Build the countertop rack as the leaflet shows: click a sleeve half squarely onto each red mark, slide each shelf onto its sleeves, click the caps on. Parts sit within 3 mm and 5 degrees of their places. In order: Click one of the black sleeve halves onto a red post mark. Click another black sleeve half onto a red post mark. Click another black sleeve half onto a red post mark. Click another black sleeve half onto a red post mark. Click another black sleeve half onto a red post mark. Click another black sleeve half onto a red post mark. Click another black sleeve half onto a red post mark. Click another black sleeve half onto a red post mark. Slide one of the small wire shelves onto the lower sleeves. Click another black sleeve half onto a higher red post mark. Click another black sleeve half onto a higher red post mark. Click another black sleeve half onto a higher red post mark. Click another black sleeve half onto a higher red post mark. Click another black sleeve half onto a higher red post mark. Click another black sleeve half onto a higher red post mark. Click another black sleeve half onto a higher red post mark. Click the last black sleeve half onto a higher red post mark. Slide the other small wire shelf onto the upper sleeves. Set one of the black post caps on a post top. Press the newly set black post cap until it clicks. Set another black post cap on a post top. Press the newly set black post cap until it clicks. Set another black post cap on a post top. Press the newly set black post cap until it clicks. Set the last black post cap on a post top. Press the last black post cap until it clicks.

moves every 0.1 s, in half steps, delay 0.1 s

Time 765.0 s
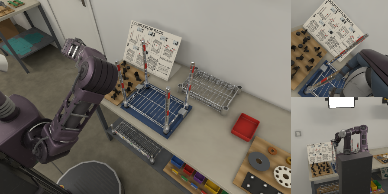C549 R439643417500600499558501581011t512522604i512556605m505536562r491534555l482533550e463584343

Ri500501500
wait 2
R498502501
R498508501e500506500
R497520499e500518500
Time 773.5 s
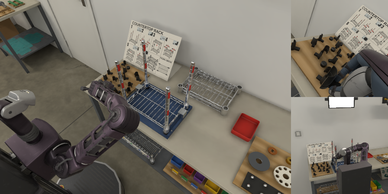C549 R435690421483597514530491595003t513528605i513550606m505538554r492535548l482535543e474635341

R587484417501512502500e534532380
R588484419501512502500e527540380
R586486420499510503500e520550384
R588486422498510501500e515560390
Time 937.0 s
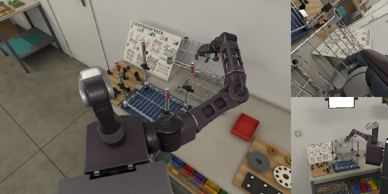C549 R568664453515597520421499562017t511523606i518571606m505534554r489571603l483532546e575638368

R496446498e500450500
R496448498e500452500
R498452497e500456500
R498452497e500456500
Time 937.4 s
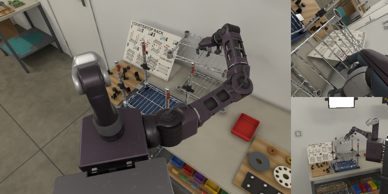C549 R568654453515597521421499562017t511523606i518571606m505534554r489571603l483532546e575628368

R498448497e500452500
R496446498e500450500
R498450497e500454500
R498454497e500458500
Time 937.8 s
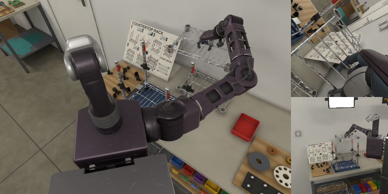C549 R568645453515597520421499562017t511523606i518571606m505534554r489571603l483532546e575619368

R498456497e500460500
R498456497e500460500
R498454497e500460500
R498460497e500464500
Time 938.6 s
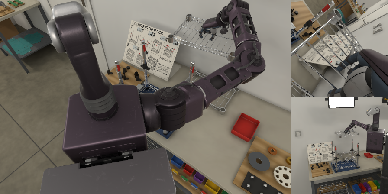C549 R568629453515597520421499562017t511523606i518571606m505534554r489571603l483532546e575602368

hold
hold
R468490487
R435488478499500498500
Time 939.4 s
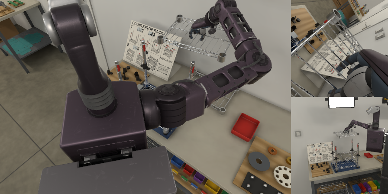C549 R552628447515597519421500561017t511523606i518571606m505534554r489571603l483532546e577602364

R388494449498500501500
R389494446
R391492442
R392494439e493498514
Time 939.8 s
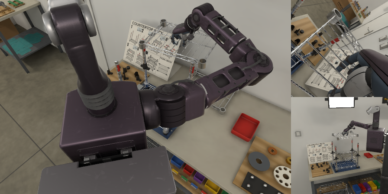C549 R528628436515597519421501561017t511523606i518571606m505534554r489571603l483532546e577603364

R396502439498500501500e485500524
R403512442497500502500e481506529
R416520452495500503500e481512529
R436520463
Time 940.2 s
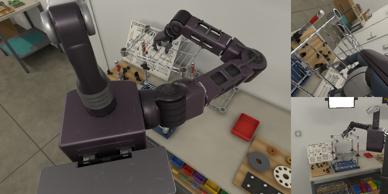C549 R510629426515597518421501561017t511523606i518571606m505534554r489571603l483532546e575603368

R464512478498500504500
R486502490
hold
hold
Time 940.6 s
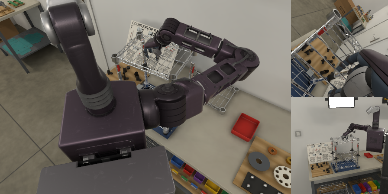C549 R502632421513598516421501561017t511523606i518571606m505534554r489571603l483532546e572605371

hold
R496502498500504500500
R495506496499508503500
R495506496498510504500
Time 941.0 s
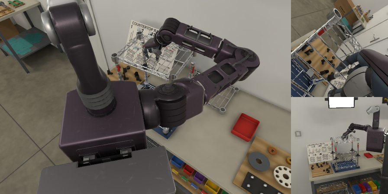C549 R502632421513598515422500562017t511523606i518571606m505534554r489571603l483532546e572605371

R496506498498510504500
R496506498
R496508498500504500500
R498512497
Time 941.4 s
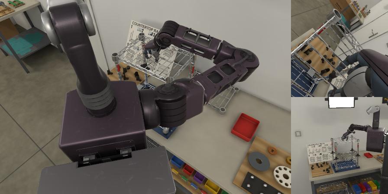C549 R501635421511599513426500567017t511523606i518571606m505534554r489571603l483532546e572606371

R498518497
R498524497
R498530497
R498542497
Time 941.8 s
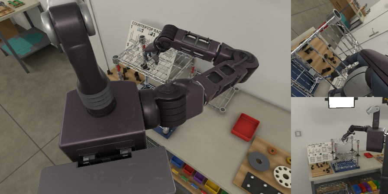C549 R501639421511599513426500567017t511523606i518571606m505534554r489571603l483532546e572607371

R499550498
R499556498
R499558498
R496558498
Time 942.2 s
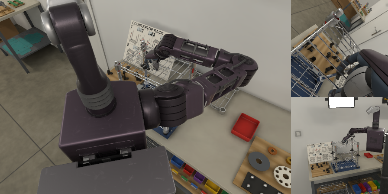C549 R501649421512599513426500567016t510524606i518572606m505534554r489570602l483532546e573611370

R496556498
R498556497
R498556497
R498558497
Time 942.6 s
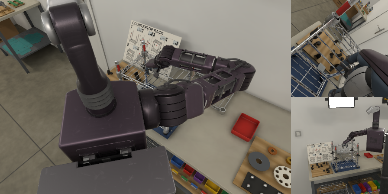C549 R501661421512599513426500567016t510524606i518572606m505534554r489570602l483532546e572615368

R498558497
R499556498
R496554498
R497546499
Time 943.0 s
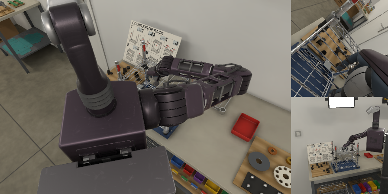C549 R501673421512599513426500567016t510524606i518572606m505534554r489570602l483532546e571620368

R499534498
R499522498
R500516500e498500501
hold
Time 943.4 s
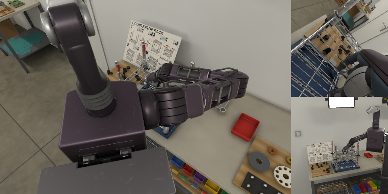C549 R501681421511598513426499567017t511523606i519572606m505534554r489570602l483532546e570624367

R498504501
hold
hold
hold
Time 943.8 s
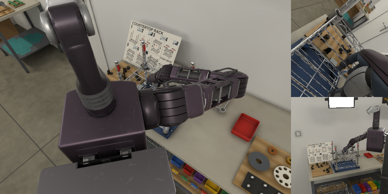C549 R501682421511598514426499567017t511523606i519572606m505534554r489570602l483532546e570624367

Rt503498499i500507500r500513500
Rt507490499i500509500r500516499
Rt508490498i500509499r501516498
Rt506492499i500508499r500506499
R498500497t498497499i499504499r500498500
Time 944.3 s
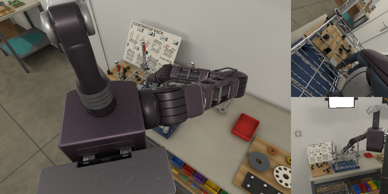C549 R501682421511598513426500567030t518515605i519581606m505534554r490585601l483532546e570624367

Rt495499500i499500500r500492501
Rt495500500i500497500r500493501
Rt497500500i500498500
hold
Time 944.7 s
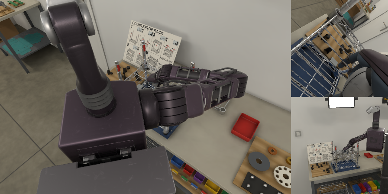C549 R501683421512598513426500567032t514513604i518582605m505534554r489578602l483532546e570624367

Rt499500500
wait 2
R500492500
R500482500
R497472499
R496464498
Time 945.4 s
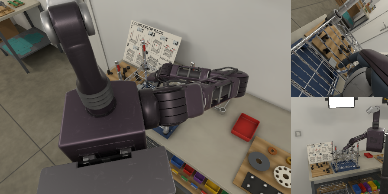C549 R501680421512598513426500567032t513513604i518582605m505534554r489578603l483532546e570623367

R497456499
R499452498
R499466498
hold
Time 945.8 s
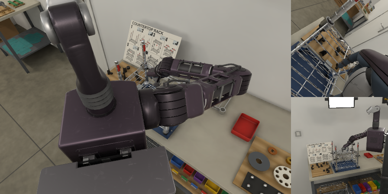C549 R501672421512598513426500567032t513513604i518582605m505534554r489578603l483532546e571620368

hold
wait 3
R497502499
hold
hold
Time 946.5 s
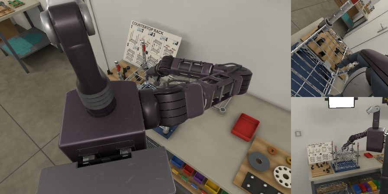C549 R501671421512598513426500567032t513513604i518582605m505534554r489578603l483532546e572619368

hold
R502478499t500508500i495486500m500503509r501465485l500501504
R506458498498502501500r502455457
R518442498496506500500t500502500i496487500r502466454
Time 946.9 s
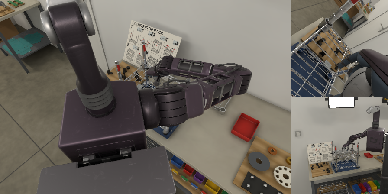C549 R501670421512598513426500567029t513515604i517579605m505534555r490568601l483532547e572619368

R529442498494508502500t500501500i499488500
R534450497494506502500t500501500i500490500
R532462498494504502500i500495500
R518480498t500501500i500498500
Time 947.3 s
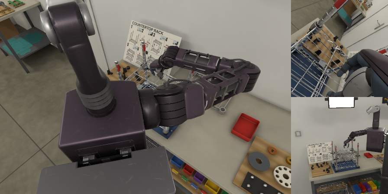C549 R507660421511599509429501570017t513519604i513561605m505537562r492534556l483532550e575612365

R504492500500502500500t500508498i500491498m500500499r500500499l500500499
Rt500503499i500496499m501500500r500499500l500500501
Rt501511497i501489497m500500498r500500498l500501499
Rt500497501i500503501m500500501r500500501l500500501
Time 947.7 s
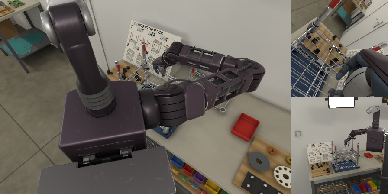C549 R509657420511599508430502571008t513524603i513554604m505537562r492534555l482532549e576611364

Rr500500501e501488502
Ri499506502r500500501e500478504
Re504472502
Re502472503
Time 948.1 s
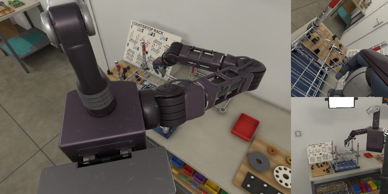C549 R509657420511599508430502571012t513522604i513557605m505537563r492534556l482532550e577609364

Re502470503
Re500470504
Re500470504
Re499472506
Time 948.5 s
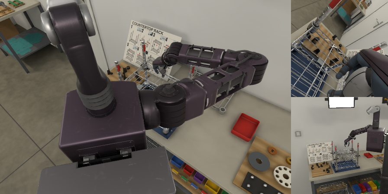C549 R509657420511599508430502571013t513522604i513558606m505537563r492534556l482532550e577603365

Re500474504
hold
hold
hold
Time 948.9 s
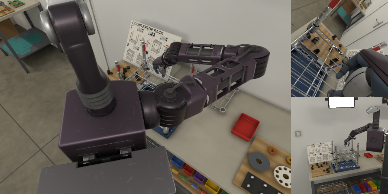C549 R509657421511599508430502571013t513521604i513558606m505537563r492534556l482532550e576598366

hold
B501501500
B504505498
B507510496
B511515494
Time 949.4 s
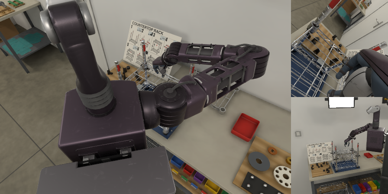C549 R509657421510599508430502571013t513521604i513558606m505537563r492534556l482532550e576598366

R494500502 B515520492
B519525490
B521530488
B525534487
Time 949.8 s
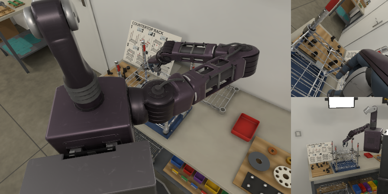C549 R502657424511599508432502573013t513521604i513558606m505537563r492534556l482532550e568598369

B528538485
B531541484
B534545482
B536548481
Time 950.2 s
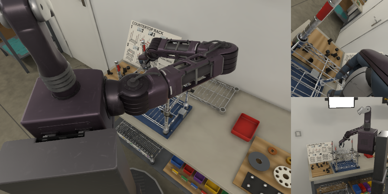C549 R490657432511599507435502576013t513521604i513558606m505537563r492534556l482532550e553598373

B539551479
B540553479
B542555478
B543558477
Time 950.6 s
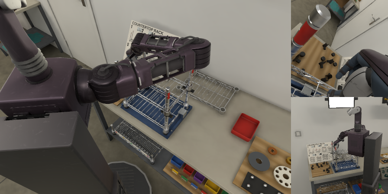C549 R474657443512599507439502580013t513521604i513558606m505537563r492534556l482532550e534598381

B544558477
B545559476
B546560476
B546561476
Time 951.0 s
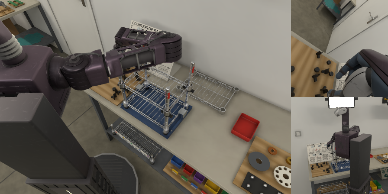C549 R457657457512599506445502584013t513521604i513558606m505537563r492534556l482532550e512598391

B545559477
B545559476
B544557477
B543557477
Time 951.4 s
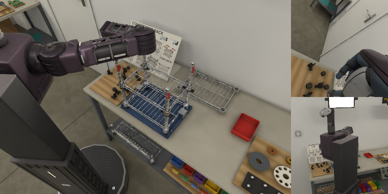C549 R438657475512599505452502588013t513521604i513558606m505537563r492534556l482532550e485598406

B542555478
B539551479
B537550480
B535547481
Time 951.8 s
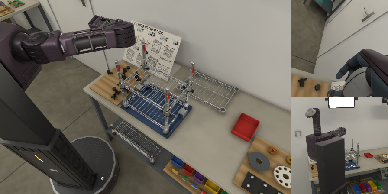C549 R423657491513599504458502591013t513521604i513558606m505537563r492534556l482532550e467598418

B532543483
B529539485
B526535486
B523531488
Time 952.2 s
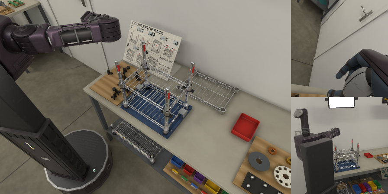C549 R414657502513599503462502592013t513521604i513558606m505537563r492534556l482532550e456598426

B520526490
B516522492
B513517493
B509512495
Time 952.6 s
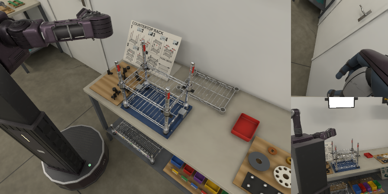C549 R408657511513599503465502593013t513521604i513558606m505537563r492534556l482532550e447598433

B505507497
hold
hold
hold
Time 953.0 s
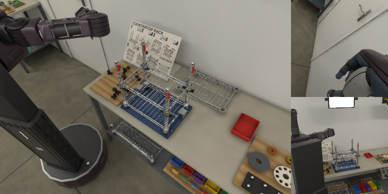C549 R406657513513599503465502594013t513521604i513558606m505537563r492534556l482532550e445598435

hold
hold
hold
hold
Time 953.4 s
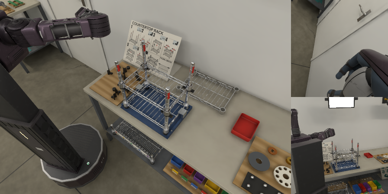C549 R406657513513599503465502594013t513521604i513558606m505537563r492534556l482532550e445598435

hold
R505492497497508495500
R513486491491518489500
R522484486485526484500
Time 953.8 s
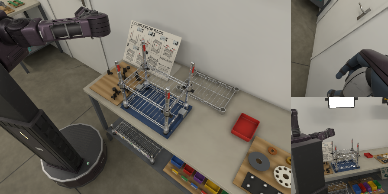C549 R408656512516599500471505595013t513521604i513558606m505537563r492534556l482532550e445598436

R530486483483530480500
R537494481484534479500
R544506476487534480500
R553524468491536479500
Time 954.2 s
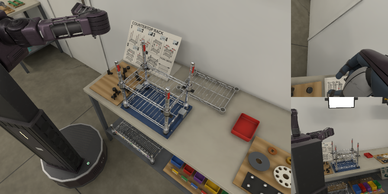C549 R414654508526596486491517598013t513521604i513558606m505537563r492534556l482532550e444596438

R560540461494536480500
R564554456501536480500
R568564451507536481500
R569570453514536484500
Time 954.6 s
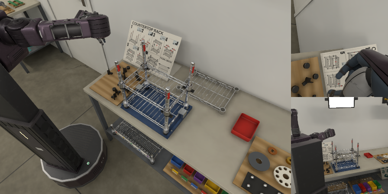C549 R427663500533591477518518597013t513521604i513558606m505537563r492534556l482532550e445599435

R571576454517536486500
R575580458520534490500
R578582462520532494500
R579584468518530498500
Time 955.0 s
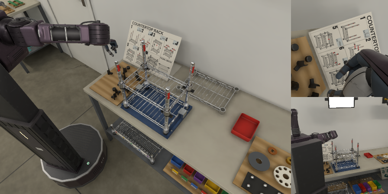C549 R442678492535591479542505591013t513521604i513558606m505537563r492534556l482532550e445604427

R579584475516528502500e499514506
R582584483513526506500
R584582486510524508500
R583582489507522510500
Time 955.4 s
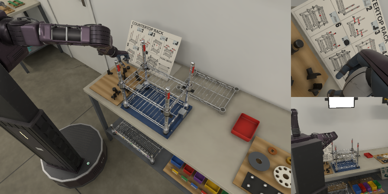C549 R461698486528594482560498580013t513521604i513558606m505537563r492534556l482532550e444608429

R580580491507520510500
R568568494504516509500
R553552497503514508500
R531528499
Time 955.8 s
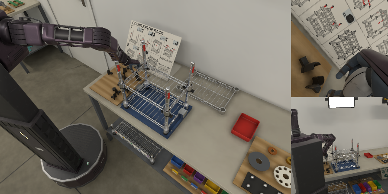C549 R475712485519596481569500572013t513521604i513558606m505537563r492534556l482532550e442616436

hold
hold
hold
hold
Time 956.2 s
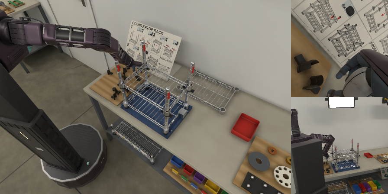C549 R477714485518597482570500571013t513521604i513558606m505537563r492534556l482532550e442617437

R494524499
R493550497
R493560497e480544532
R494552499
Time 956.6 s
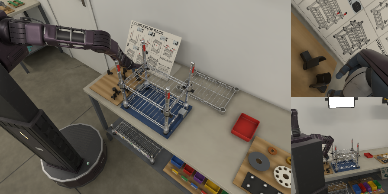C549 R476721484518597482570500571013t513521604i513558606m505537563r492534556l482532550e440622440

R494538499
R497524499500498500500
R497510499
R497504499
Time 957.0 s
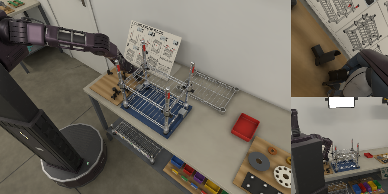C549 R476727484518597482570500572013t513521604i513558606m505537563r492534556l482532550e437627443

hold
hold
Rt500505500i500494500
hold
Rt500505500i501493499
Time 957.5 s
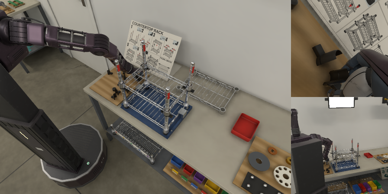C549 R476727484519597482570500572010t513524604i512557606m505537563r492534556l482532550e437627443

Rt500504500i501491499
Rt500504500
Rt500504500i501493500
Rt500501500i501495499
